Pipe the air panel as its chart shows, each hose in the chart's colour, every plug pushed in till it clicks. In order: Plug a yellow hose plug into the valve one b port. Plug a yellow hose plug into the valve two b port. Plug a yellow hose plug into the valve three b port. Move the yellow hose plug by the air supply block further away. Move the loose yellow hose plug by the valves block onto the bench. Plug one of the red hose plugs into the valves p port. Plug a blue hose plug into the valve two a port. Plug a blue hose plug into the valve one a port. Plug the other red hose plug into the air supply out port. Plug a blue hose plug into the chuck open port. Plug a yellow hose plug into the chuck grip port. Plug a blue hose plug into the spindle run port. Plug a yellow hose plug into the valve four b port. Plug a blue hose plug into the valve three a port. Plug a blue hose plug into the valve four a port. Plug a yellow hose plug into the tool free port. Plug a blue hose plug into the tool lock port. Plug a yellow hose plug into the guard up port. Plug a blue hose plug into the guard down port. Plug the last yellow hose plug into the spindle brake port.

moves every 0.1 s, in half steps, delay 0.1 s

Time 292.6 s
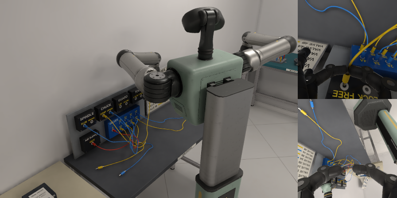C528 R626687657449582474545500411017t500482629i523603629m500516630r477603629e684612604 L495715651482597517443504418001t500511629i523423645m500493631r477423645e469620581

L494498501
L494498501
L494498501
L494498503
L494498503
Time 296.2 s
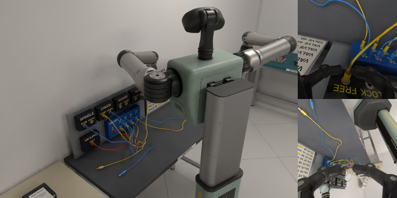C528 R626687657449582474545500411017t500482629i523603629m500516630r477603629e684612604 L492714654482597516443503418017t500518628i523399631m500484631r477399631e470621581

R450508466500502498500e501486492 L512454463500506500500i500497497r500497497e483456490
R423514449500502496500 L502442430502518502500e457428469
R405518435502502496500 L479444403504530504500
R397518432502502496500 L452460392505538507500
R393520431500502496500 L434474390505544507500
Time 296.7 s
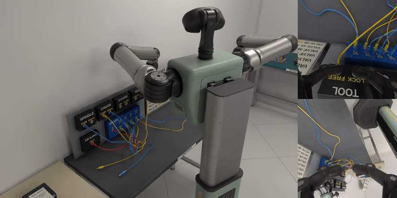C528 R610691647451583475544499410017t500482629i523603629m500516630r477603629e685610602 L492703641482596520434503425017t500518628i523400631m500484631r477400631e459608574

R391522435500502496500 L426484391505546507500
R393522435502502496500 L426486393505546505500
R397522436502502496500 L430484393505546505500
R397522434500502496500 L430482391507546505500
R397520434500502496500 L428484391508546503500
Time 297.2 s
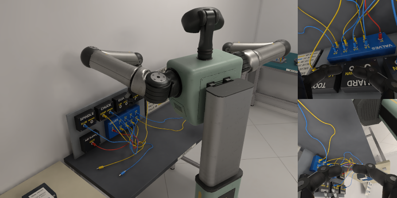C528 R581697630454586477542498409017t500482629i523603629m500516630r477603629e680621612 L473698612488594532408502460017t500518628i523400631m500484631r477400631e431604541

R397520434500502496500e418586579 L428486395508544503500
R397522436500502496500 L428488395508544503500
R399520438502502496500 L429486397508544503500
R400520438e374570564 L429486399510544501500
R402520438500502496500e366540561 L429486399510544501500
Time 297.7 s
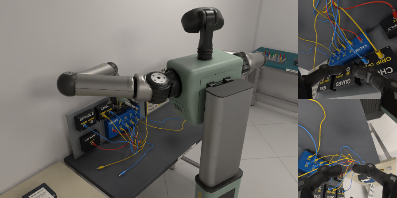C528 R553703613457587478540497409017t500482629i523603629m500516630r477603629e657645633 L454694584502591542400502502017t500518628i523400631m500484631r477400631e422615487

R401522436500502496500e354514558 L430486395508546501500
R397522436500502496500e345498550 L428486395508548501500
R397522436500502496500e343502532 L426488395506546499500
R397520436500502496500e343496516 L426488395506546497500
R399522436500502496500e347498498 L428488395506546497500e515492476
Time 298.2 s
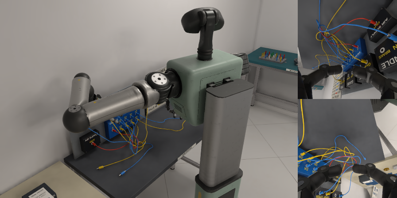C528 R524710596460589479539496408017t500482629i523603629m500516630r477603629e617650646 L434691556522586545410501544017t500518628i523400631m500484631r477400631e437630452

R410520443e369506485 L438488406504542498500e500472496
R433514456500500498500e404510481 L459490435502530498500e493472507
R455508469 L478492463500518498500e488478513
R465506476500502500500 L483492472500514500500e489474511
R463508476 L483494470500514500500e492472513
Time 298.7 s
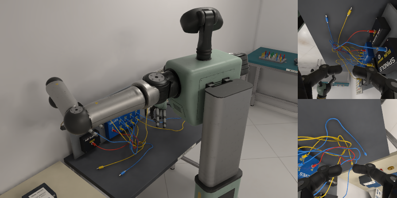C528 R502715582463591480538495408017t500482629i523603629m500516630r477603629e586651643 L420688535539583541428500569017t500518628i523400631m500484631r477400631e439626448

R448510466500502498500 L481494470500512500500
R421516449 L481494472500512500500
R408518441500502496500 L484496478500510500500
R418516446 L495500487e495472509
R436512458 L502496498500502500500e497480508
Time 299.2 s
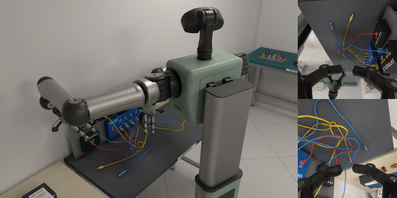C528 R484719571465592480536494407017t500482629i523603629m500516630r477603629e565653634 L415687528544582537436499577017t500518628i523400631m500484631r477400631e437620450

R461508473502500500500 Le497492508
R482504486
hold
R500498498
hold
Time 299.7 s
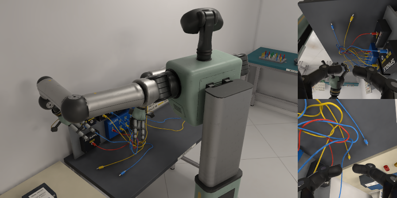C528 R474721565466592481536495407017t500482629i523603629m500516630r477603629e554653626 L415687528544582536437500577017t500518628i523400631m500484631r477400631e437617451

hold
hold
hold
R506498501 L506498499
R508498501 L508498499
R506498501
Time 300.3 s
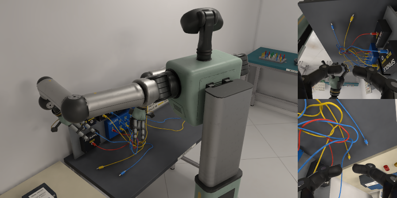C528 R474721565465592481536495407017t500482629i523603629m500516630r477603629e554653626 L415687528544582536437500577017t500518628i523400631m500484631r477400631e437617451

hold
hold
B500500501
B500500511
B500500528
B500500544
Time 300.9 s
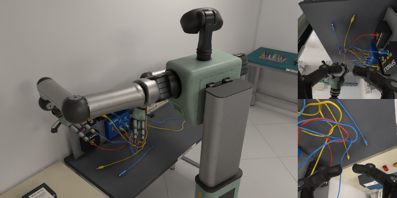C528 R473721563466592480538494408017t500482629i523603629m500516630r477603629e553653626 L415687525543582537435500576017t500518628i523400631m500484631r477400631e438617449

B501500556
L502498496 B501500562
B500500563
B500501555
B500501542
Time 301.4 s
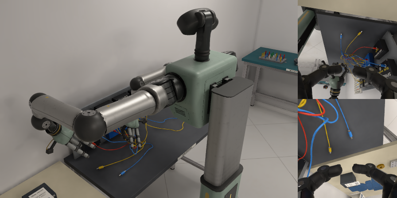C528 R465721542471592474557495418017t500482629i523603629m500516630r477603629e531653621 L417687492534582546420500560017t500518628i523400631m500484631r477400631e455617424

B500500526
hold
hold
hold
hold
